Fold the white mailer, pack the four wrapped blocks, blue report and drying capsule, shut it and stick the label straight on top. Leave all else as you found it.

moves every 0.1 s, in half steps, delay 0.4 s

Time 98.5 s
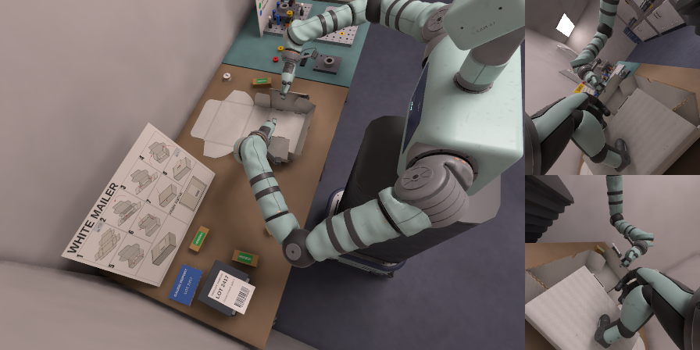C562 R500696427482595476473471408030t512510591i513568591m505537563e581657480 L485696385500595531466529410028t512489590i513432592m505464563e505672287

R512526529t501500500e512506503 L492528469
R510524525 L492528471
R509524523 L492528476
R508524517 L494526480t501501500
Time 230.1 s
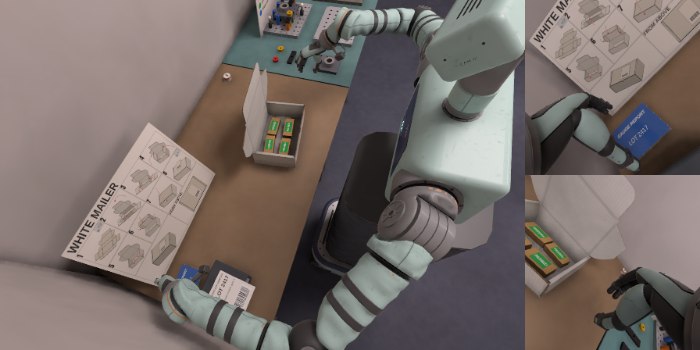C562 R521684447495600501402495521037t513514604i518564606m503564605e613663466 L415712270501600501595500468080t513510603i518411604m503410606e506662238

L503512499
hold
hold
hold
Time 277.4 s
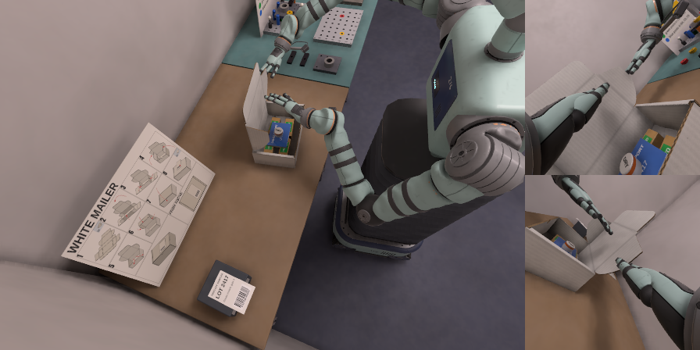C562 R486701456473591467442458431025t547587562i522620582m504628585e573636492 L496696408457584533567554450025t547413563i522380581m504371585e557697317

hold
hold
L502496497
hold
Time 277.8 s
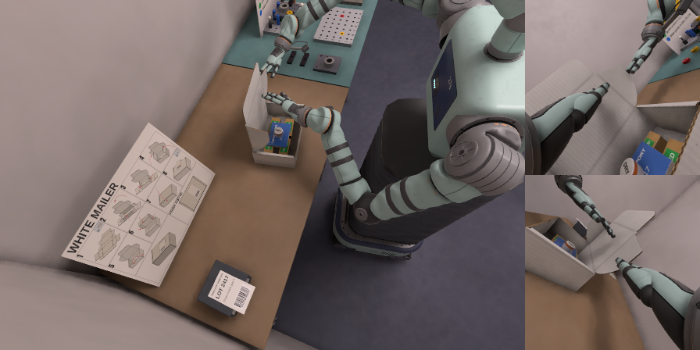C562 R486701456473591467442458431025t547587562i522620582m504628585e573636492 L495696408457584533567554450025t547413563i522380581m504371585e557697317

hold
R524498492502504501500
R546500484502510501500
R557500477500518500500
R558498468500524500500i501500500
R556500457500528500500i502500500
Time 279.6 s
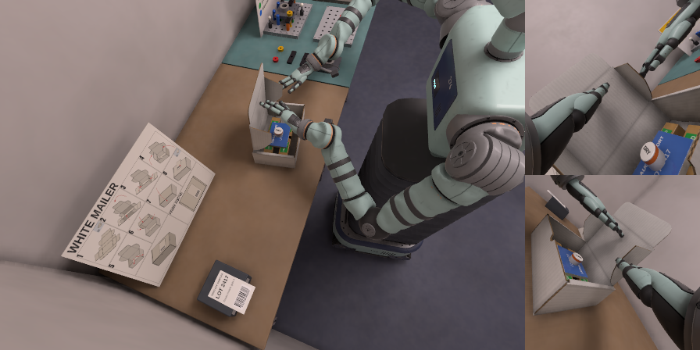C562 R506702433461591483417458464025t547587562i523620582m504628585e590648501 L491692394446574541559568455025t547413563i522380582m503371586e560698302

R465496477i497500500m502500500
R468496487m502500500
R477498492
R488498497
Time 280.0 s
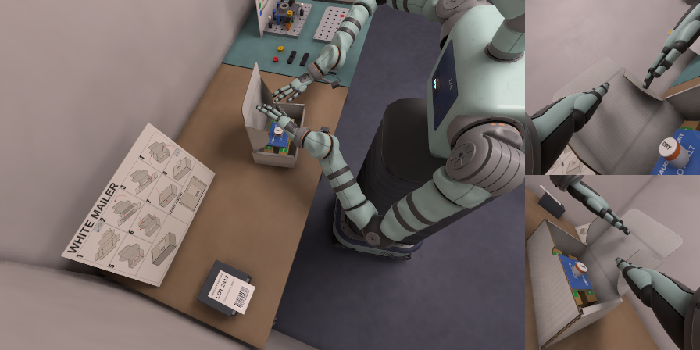C562 R503703425461591483416458466025t547587562i526620582m502629585e583653496 L489691392444571542556571457025t547413563i522380582m503371586e561698301

hold
hold
hold
Rm500501499
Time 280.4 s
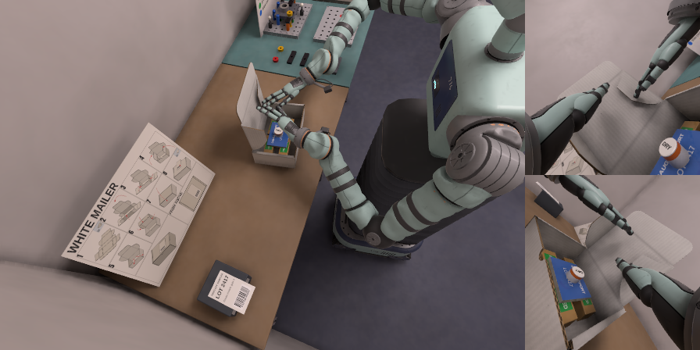C562 R497702423461591484416458465025t547587562i523620582m504629586e579653493 L489691392443571543556571457025t547413563i522380582m503371586e561698301

R504498500
R524498511m499501498
R546494520m499501498
R571480526502496494500m498501498
R587464524505490489500m499500500e544430540
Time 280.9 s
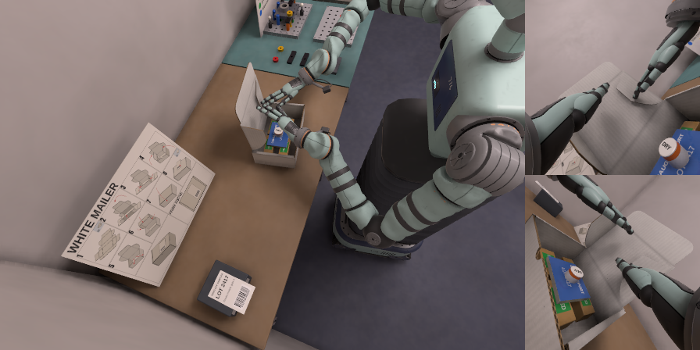C562 R497702423461591484417458465025t547587562i523620582m505629586e579653493 L489691392444571543556571457025t547413563i522380582m503371586e561698301

R587450515508486484500
R578434504508486479500
R548414492510492478500
R515398484511502476500
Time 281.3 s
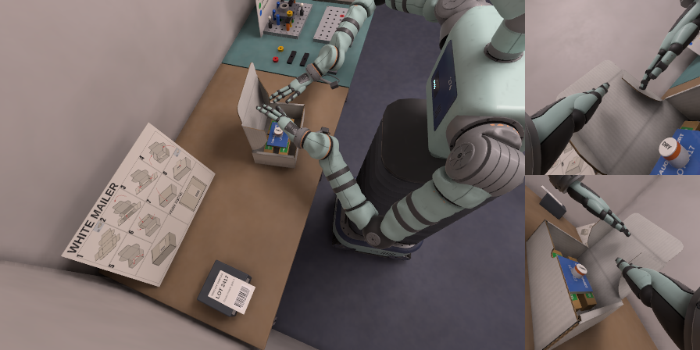C562 R509700427463592484416460463025t547587562i523620582m504630584e589645501 L489691392444571543556571457025t547413563i522380582m503371586e561698301

R500390478511506476500m500500501
R495388478511508476500 L500498500
R493388477511508476500 L502496511
R491390477511508476500m500500499e474410455 L505496522
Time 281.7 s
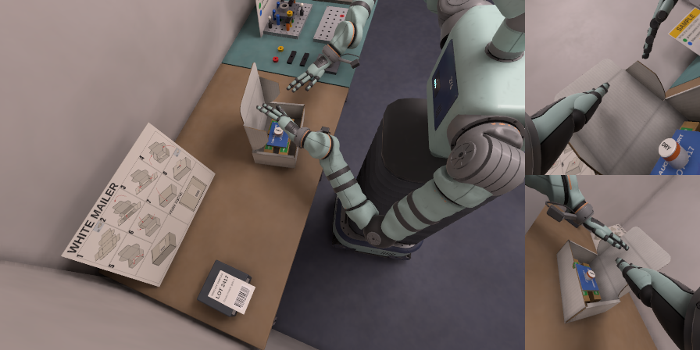C562 R522684428477597488415474455025t547587562i523620582m503629585e590623502 L489691392443570543556571457025t547413563i522380582m503371586e561698301

R467404481511506476500e461430449 L504496527
R439424485511504479500m500501498 L503496525
R415452491509502482500m500501498 L501498524e490498520
R399474495505502484500 L502498520e491498518
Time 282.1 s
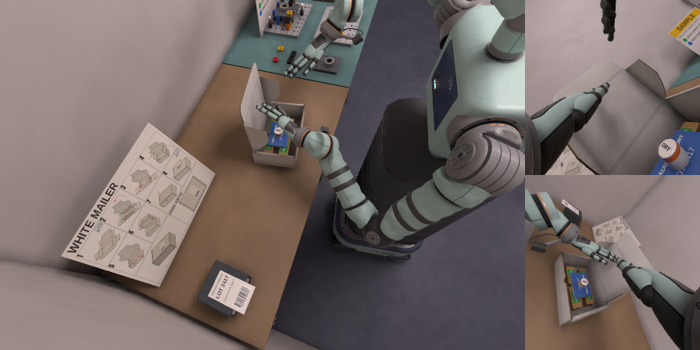C562 R520658424497600498409496460025t547587562i523620582m503629586e585602495 L489691395444571543556571457025t547413563i522380582m503371586e561698303

R392484498506502487500 L501496513
R400492500508500488500
R432528499504494493500m500502497
R468564498502488497500
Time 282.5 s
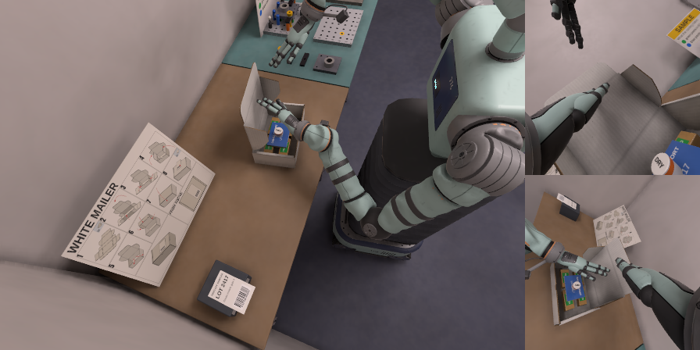C562 R506647422511599504408511461024t547587562i523620582m503627588e571597482 L489691400443571543556571457025t547413563i522380582m503371586e559698308

R492564502502488501500
R502546504501492503500
R505524503
hold
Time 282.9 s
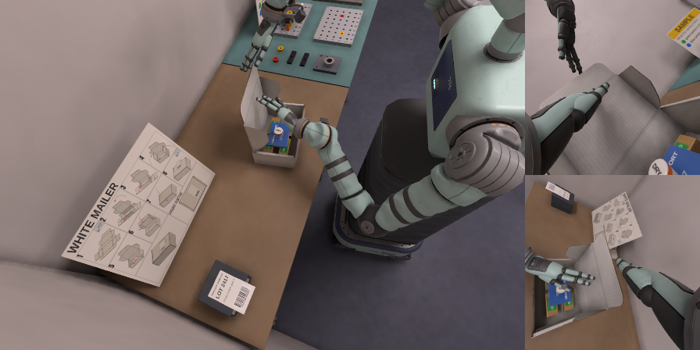C562 R487650421520598508411521459024t547587562i523620582m503627588e559604471 L489691401444571543556571457025t547413563i522380582m503371586e560698309

hold
hold
R522494495
R541490491 L503498499
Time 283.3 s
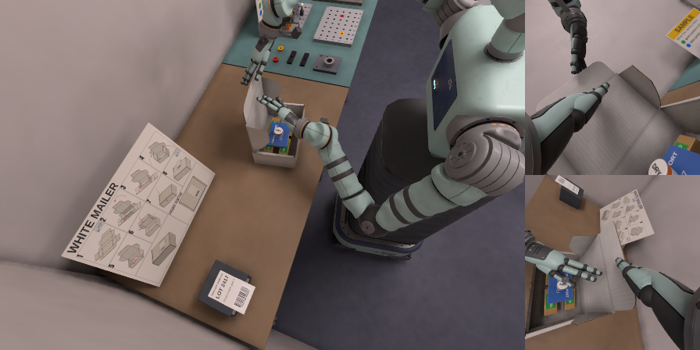C562 R487659422519598509413521454024t547587562i523620581m503627589e558608472 L489691401444571543556571457025t547413563i522380582m503371586e560698309

R552488488 Lm500499499
R556492486
R555502488e521480516
R552512488e517486513 Lm500499499
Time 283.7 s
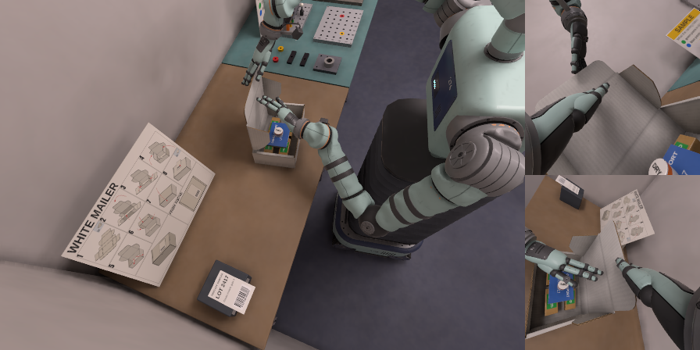C562 R491658421518598510413521455024t547587562i522621581m503627589e560606474 L489691401443570543556571457025t547413563i522380582m503371586e560699309

R550524489e512502515
R544534490m500502497
R530536493i504496505
R518534497i504496505m503501499 Lm499499498
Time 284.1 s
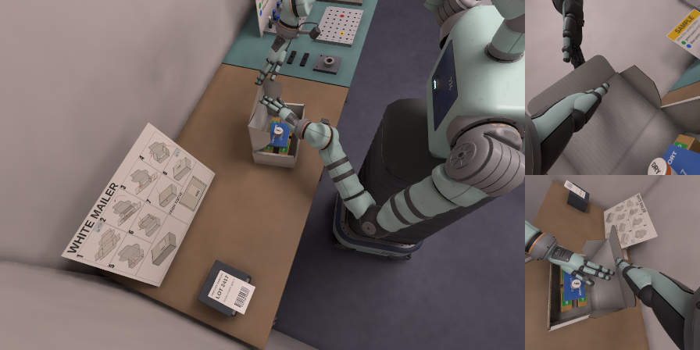C562 R502659419518598510413520455025t547587562i519623578m503627589e565602478 L490691400443570543555572458024t547413563i522380582m504371586e560699309

R510522499i504496505 Lm498499498
R506510499 Lm498500498
Rm505499501 Lm498499497
Ri501497503m506499501 Lm499498496
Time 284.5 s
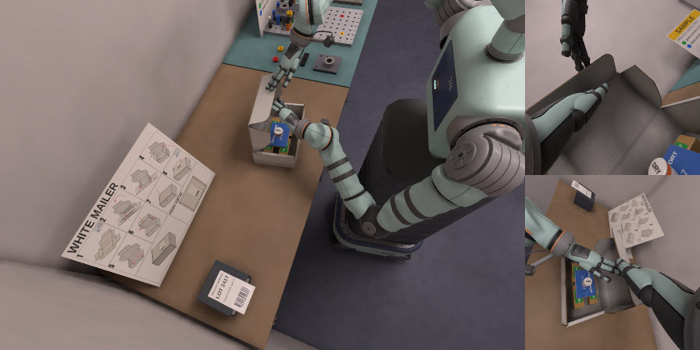C562 R508665417517598509413520456026t547587562i522622580m500630584e566604481 L490691400443570543555572458024t547413563i522380582m505372587e560699309

Rm506498501 Lm499498496
Ri500497503m506497502 L501498498m499498496
Ri500498501m506497503 L517500487496502495500m499498495
Ri499499500m505497502 L537504471494504491500m499497494
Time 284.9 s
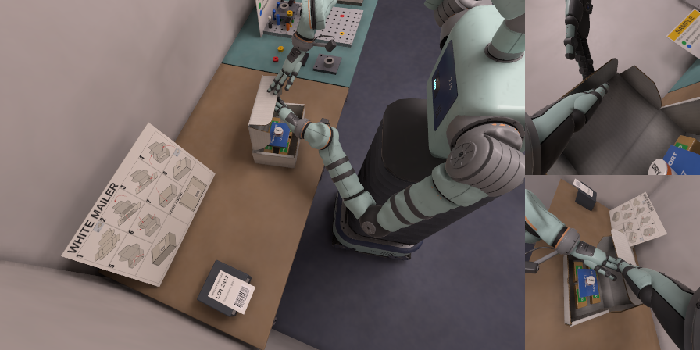C562 R509667417517598509413519455026t547587562i524620582m501632582e566605481 L490691401443570543555572458024t547413563i522380582m504372587e560699309

Ri499502498m503498500 L560508455492508490500m500497494
Ri498503497 L574508443490510489500m501500500
Rm501500497 L571500436488512485500e514482421
Ri499501499m500498499 L557490432483512482500m500501503e490464418
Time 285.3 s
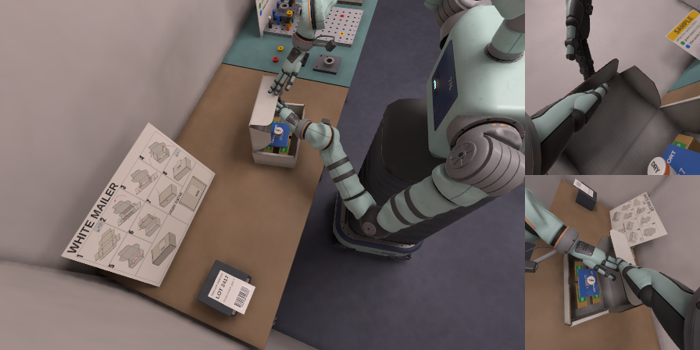C562 R509667417517598509413519455023t547587562i524617585m506629586e567605481 L492692399445572543556570456025t547413563i522380582m503371585e561699305

Rm500499499 L534474432479512477500m500501503e463442424
Rm500499500 L513460435477514476500m500501502e440422431
R500504500m499499501 L503456436475514477500
R503508499500498500500m499499502 L500454436473514476500
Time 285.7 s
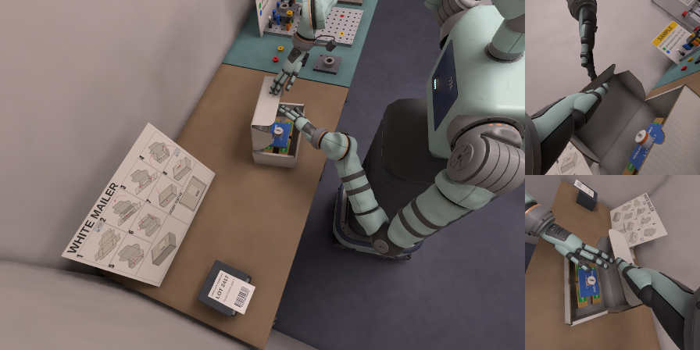C562 R509667417517598509413520455025t547587562i522620582m506629583e567605481 L509693384457581539559558444025t547413563i522380582m504370584e565696288

R507512500 L497450446473514476500
R510516499499500502500m499499503 L492448457473512476500
R508516498 L483446475472510477500
R507514500500500500500m500498504 L473442490472508477500
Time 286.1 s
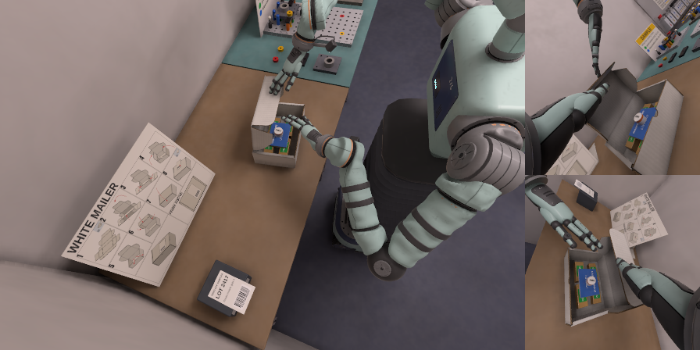C562 R509668417517598509413519455025t547587562i522620581m505629582e567605482 L511686371473592529561539431025t547413563i522380582m504371586e553677274

R504512500m501497505 L466440502472506477500
R503510499m501497505 L465440511471506479500
R503506499501500498500m501497505 L464440512471506479500
Rm501497505 L464440512471504479500
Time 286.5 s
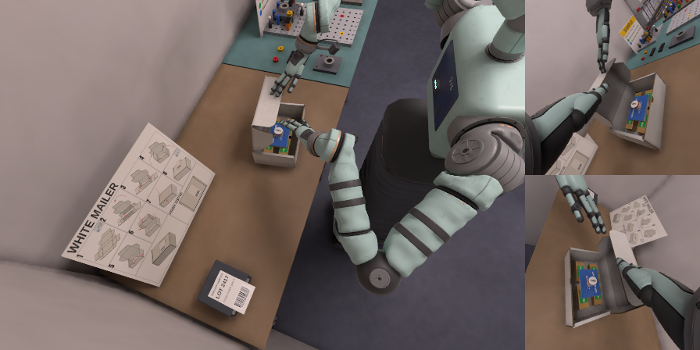C562 R511670417514599508413516454026t547587562i522620582m503630581e567607483 L509675363491599510559513421025t547413563i522380582m504371586e539655272

L457446520470504481500
Rm501495506 L447456531471504482500
L434470548473502483500e465456618
Rm502495506 L427488558475500484500e474470635
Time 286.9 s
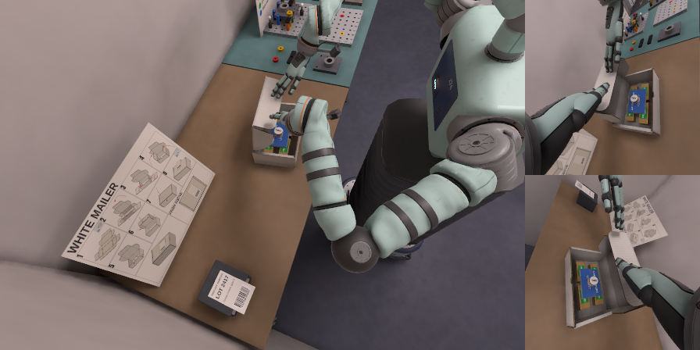C562 R511672417513599507412515454026t547587562i522620582m503631583e568607483 L501663364508599488556485418025t547413563i522380582m504371586e527637285

Rm501495506 L444526550480500490500
L466558535488500497500
Rm500497504 L485558516
L497544505
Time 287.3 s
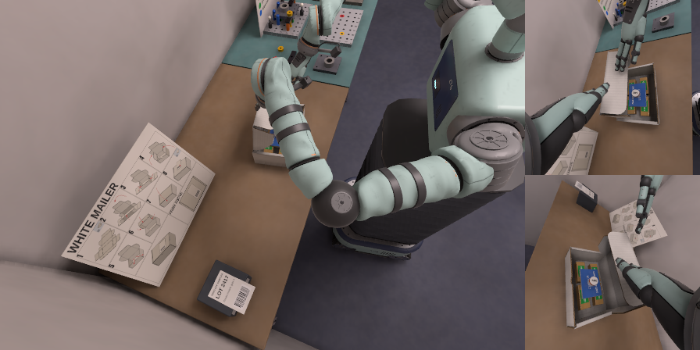C562 R512672416513599507412515454025t547587562i522620582m503629585e567607483 L488655372523591466549459423025t547413563i522380582m504371586e519625310

Rm499496504 L501524498
L503508499
hold
hold
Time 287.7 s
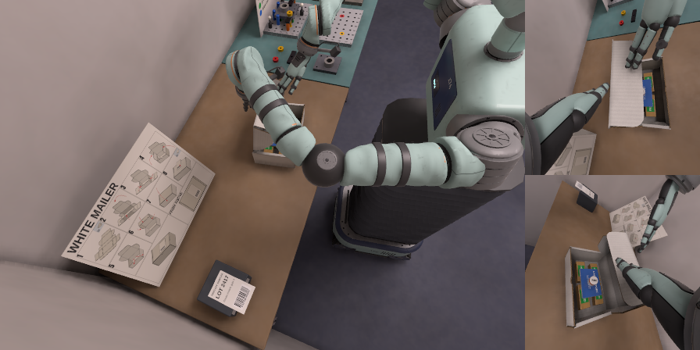C562 R511672417513599507412515454025t547587562i522620582m505629586e568607483 L481665378527587459548451427025t547413563i522380582m504371586e519630319

Rm499497503 L501498498
hold
L515498495
R497500501m498497503 L537498490
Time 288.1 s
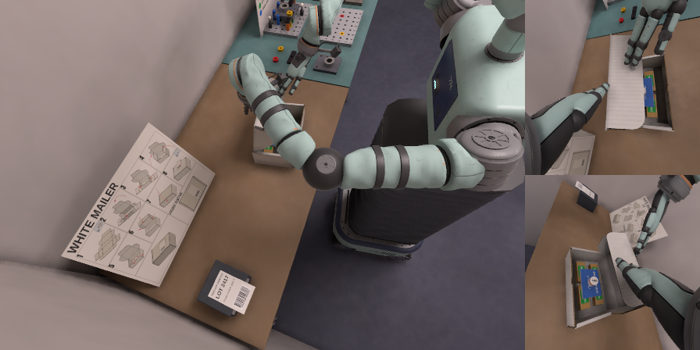C562 R512672416513599507412515454025t547587562i522620582m504628587e568607483 L481667378526588459548452427025t547413563i522380582m504371586e519631319

R503506499501500498500 L545498488
R518514495500498500500m498497503 L538500489
R527522496499500502500m497499501 L534502491
R531530496498502503500 L533502493i502502502
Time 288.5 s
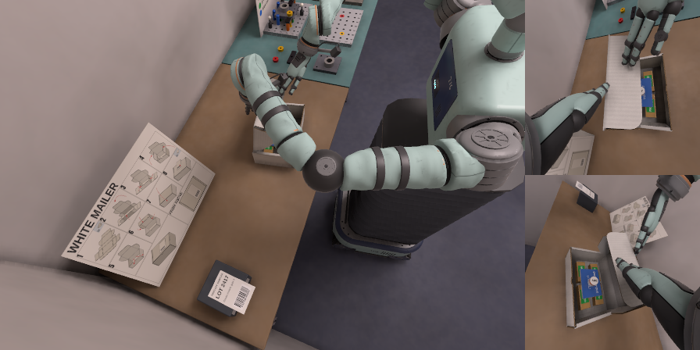C562 R511672417513599507412515454024t547587562i522620582m505628587e567607483 L486667377526588459548452427025t547413563i521379581m504371586e519631315

R532536494498502503500m497500500 L536508492503502499500i503502503
R530538493498500503500m497500500 L538516489508502503500i504502503
R530542493498500503500 L539520487513500506500i504503503
R530542493498502503500 L537524486515500507500i504502502
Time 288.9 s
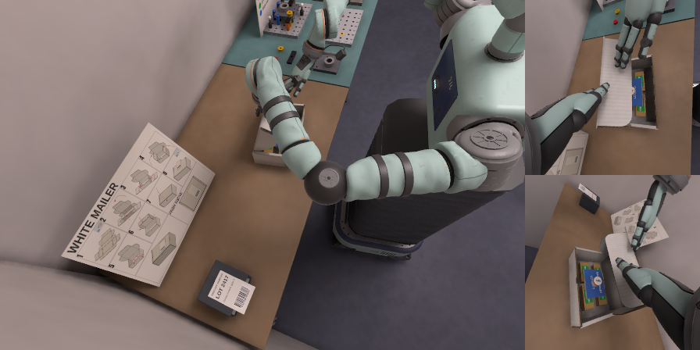C562 R517677415509599505412510453024t547587562i522620582m505628587e569609486 L493668376526588460549452427025t547413563i520378580m504371586e519632310

R528542494498502503500 L536528488514502509500i504502502e513544461
R525544494498500503500 L534532488512502508500i503502502
R522546495498500503500 L531532489513500506500
R517544496499502502500 L530530490513500506500
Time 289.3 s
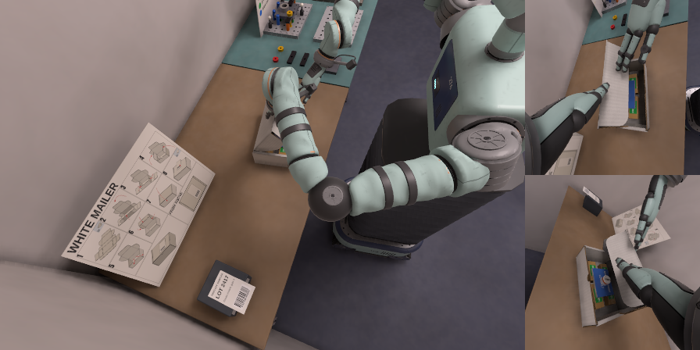C562 R523684414504600502412505453025t547587562i522620582m504629586e570615489 L500673374521592467551461423025t547413563i522379581m504371586e521637300

R514540497499502502500 L527532491510500506500
R511538498499502502500 L521530492510500506500i500501501
R510536499499502502500m497500500 L519528493508502505500
R508534498499500502500 L518528495507502504500i499501500
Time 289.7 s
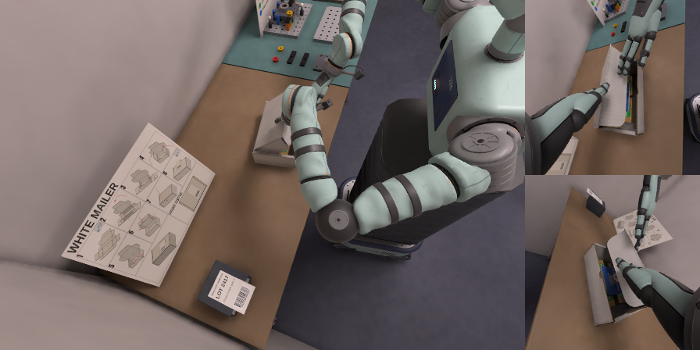C562 R528694413500600500412500453025t547587562i522620582m504628586e571624490 L507680372515596476553472420024t547413563i524380582m504371586e525646292

R506532499499500502500m496500500 L515526495508500505500
R504532500499502502500e498524496 L512526496508500505500
R503524499e498518496 L511520498505500503500i499499500
R500510500m496500499 L507508497i499499499
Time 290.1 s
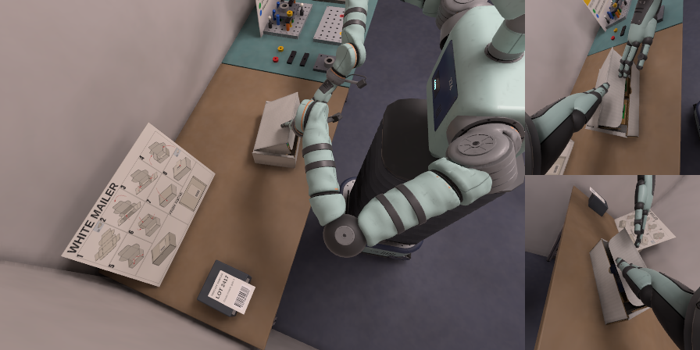C562 R531702412497600498412497452024t547587562i522620582m504628586e571632491 L511688371510598484554481418024t547413563i524381582m504371586e529653287

Rm496501499 Li499499500
Li499501501
Li499501502
hold
